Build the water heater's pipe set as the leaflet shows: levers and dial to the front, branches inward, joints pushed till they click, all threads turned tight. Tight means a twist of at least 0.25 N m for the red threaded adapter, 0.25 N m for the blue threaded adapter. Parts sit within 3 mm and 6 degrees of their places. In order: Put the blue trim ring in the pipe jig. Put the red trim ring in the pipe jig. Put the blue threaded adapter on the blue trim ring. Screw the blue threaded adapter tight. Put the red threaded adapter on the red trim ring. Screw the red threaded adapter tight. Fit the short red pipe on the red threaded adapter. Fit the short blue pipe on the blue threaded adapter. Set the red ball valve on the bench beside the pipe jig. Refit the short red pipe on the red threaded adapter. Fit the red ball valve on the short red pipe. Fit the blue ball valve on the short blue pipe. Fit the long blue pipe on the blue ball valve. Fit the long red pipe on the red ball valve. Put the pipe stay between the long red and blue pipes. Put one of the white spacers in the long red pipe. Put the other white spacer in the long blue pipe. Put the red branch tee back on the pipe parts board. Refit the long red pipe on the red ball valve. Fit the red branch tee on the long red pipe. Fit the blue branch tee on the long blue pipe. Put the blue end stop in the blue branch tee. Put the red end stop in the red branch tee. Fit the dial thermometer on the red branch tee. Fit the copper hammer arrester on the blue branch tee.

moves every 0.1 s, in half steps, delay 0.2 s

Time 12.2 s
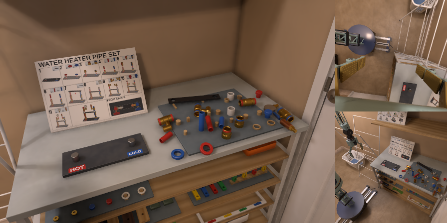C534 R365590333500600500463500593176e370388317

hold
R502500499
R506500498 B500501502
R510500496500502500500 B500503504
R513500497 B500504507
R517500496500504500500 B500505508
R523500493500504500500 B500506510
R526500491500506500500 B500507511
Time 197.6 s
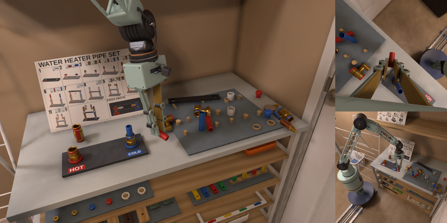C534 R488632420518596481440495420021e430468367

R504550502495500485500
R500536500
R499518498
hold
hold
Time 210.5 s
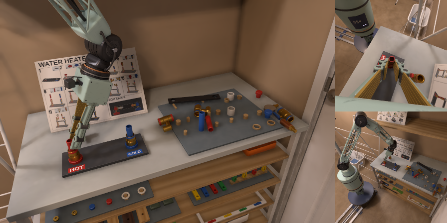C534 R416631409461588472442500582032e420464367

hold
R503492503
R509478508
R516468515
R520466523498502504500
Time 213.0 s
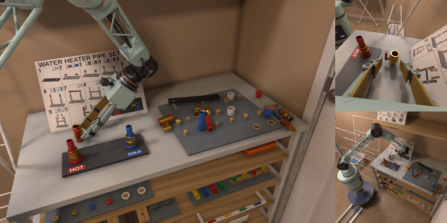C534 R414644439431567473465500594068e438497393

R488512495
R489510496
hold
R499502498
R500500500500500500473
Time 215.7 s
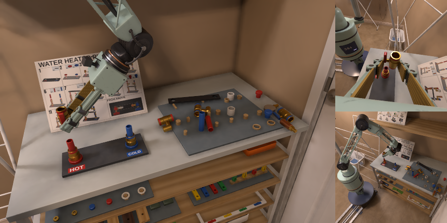C534 R416612409430567476466499594052e434466363

R502524493
R500514500
hold
hold
hold
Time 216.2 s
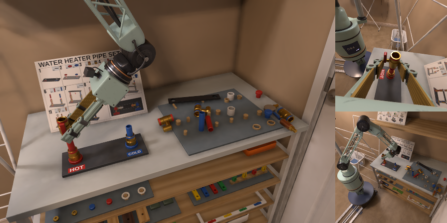C534 R416618406430566474466500594052e436469365

R502508499
R502518499
R502520499
R502514499
R500508500
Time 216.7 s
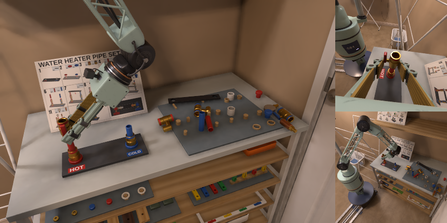C534 R416620405430567474466500594052e437471367

R500508500
R500508500
R500508500
hold
hold
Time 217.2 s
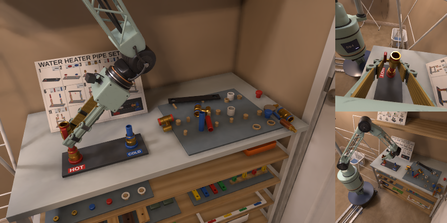C534 R417623405430567474466500594052e437472368

hold
R500506500
R500512500
R501516502
R502512499
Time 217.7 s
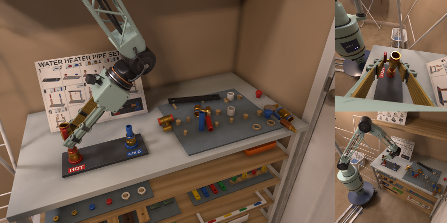C534 R416624405430567474466500594052e438473369

R499512498502500499500
R496514498502500496500
R496516498500500494500
R496522498
R496520498499500496500
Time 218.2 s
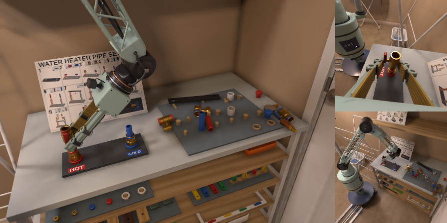C534 R416626405430567475466500594052e438473369

hold
hold
R499512498499500498500
R500502500500500500500
R503498500500500500500
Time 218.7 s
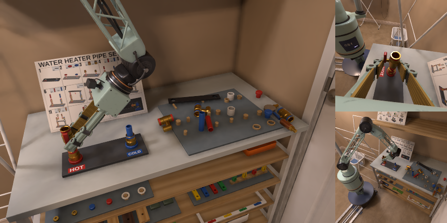C534 R416627405430567475466500594052e439474370

R503496500
R503494500501500502500
hold
hold
R503496500500500503512
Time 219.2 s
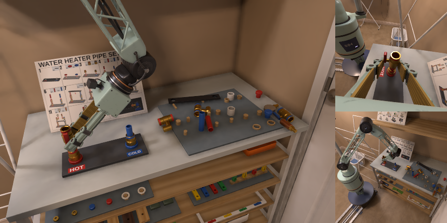C534 R416627405430567475466500594052e438474369

hold
hold
hold
R501498502
R512488505500500500500
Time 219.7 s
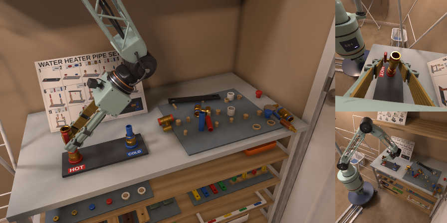C534 R417626405430566475466499594065e439474369

R528478511
R551468517500500497500
R571464524502500496519
R589468529502502493500
R598478531504502489500
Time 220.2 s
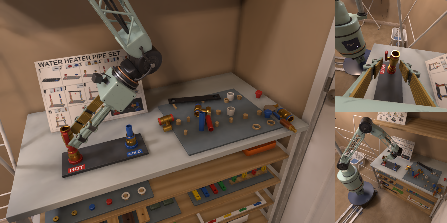C534 R427620409431568475466499594065e441473367

R604486532504502483500
R605490533506500479500
R608494533506502476500
R607496532506502476500
R606498530506502476500
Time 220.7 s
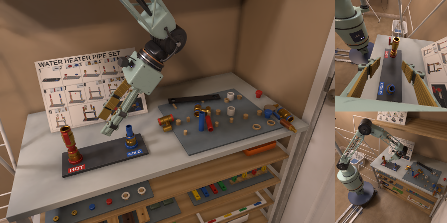C534 R451615416439576479467500594084e448474363

R607502532508502475500
R607502532508502475500
R608504533508502475500
R608506533508502475500
R607506532509502474500
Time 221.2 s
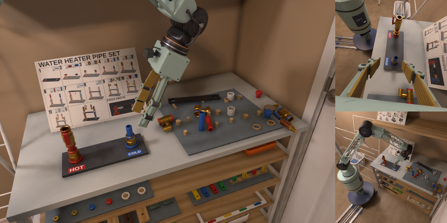C534 R479615424454588484469502595084e454477363

R607506532509502474500
R607508532508502472500
R610508532508502472500
R608508533508502472500
R608510533509502474500
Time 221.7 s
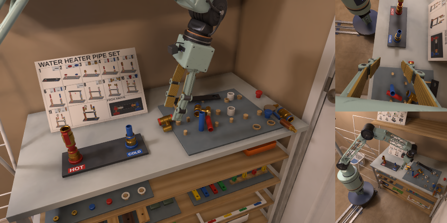C534 R507616432472596490472502596084e460483364

R608512533509502474500
R610512532508502472500
R610512532508502472500
R608512533508502472500
R607514532509502474500
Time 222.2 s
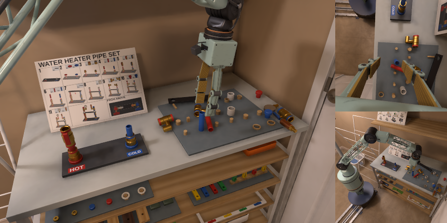C534 R536618440491599495474502596084e467491366

R608516533511502472500
R610516532509502471500
R608516533508502472500
R608518533508502472500
R608518531509500471500
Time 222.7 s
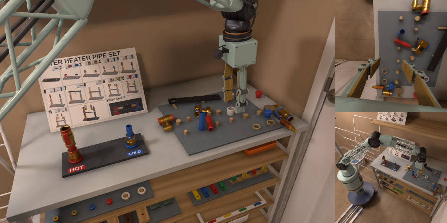C534 R566622449512599501476502597084e475503370

R607518532509500471500
R608520533509502471500
R608524533509502474500
R605526533508502475500
R600530530507500478500
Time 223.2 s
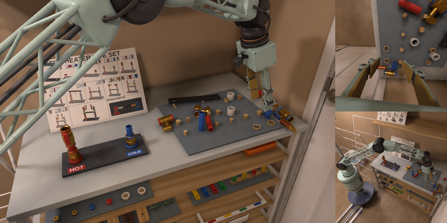C534 R592626456530595505478501597084e484518374

R586532526507500483500
R572530519
R547528515503500492500
R528526511
R511514506
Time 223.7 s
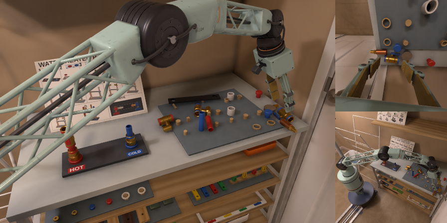C534 R613632462539592508479500598084e493542377

hold
hold
hold
hold
hold
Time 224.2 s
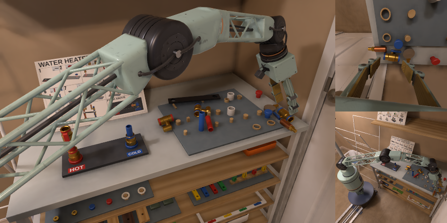C534 R616635463541591509478500598084e493542378

R505510503
R511522504
R514534504
R513534502
R513528502
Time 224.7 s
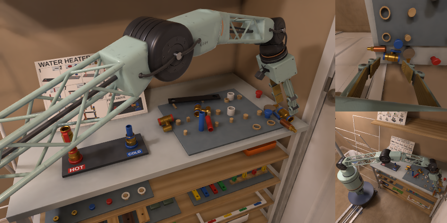C534 R617638463541591509478500598084e495547378

R513524502
R510518502
R507512502
R503506500
hold
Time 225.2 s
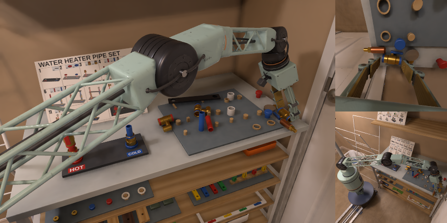C534 R620644464541591509478500598084e497555379

hold
hold
hold
R500502500500502500476
hold
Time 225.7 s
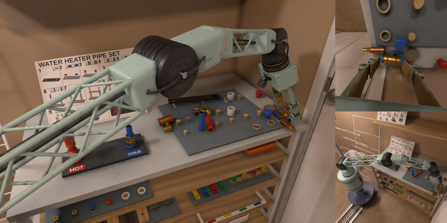C534 R620645464541591509478500598084e497555379

hold
R500498500
hold
hold
hold
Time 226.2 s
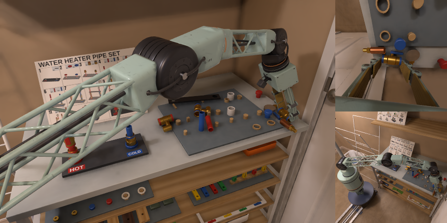C534 R620645464541591509479500598071e497555379

hold
hold
hold
R500496500
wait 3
R500480500
R497458500500498500500
R483436496500492500500
R471428491500486500500
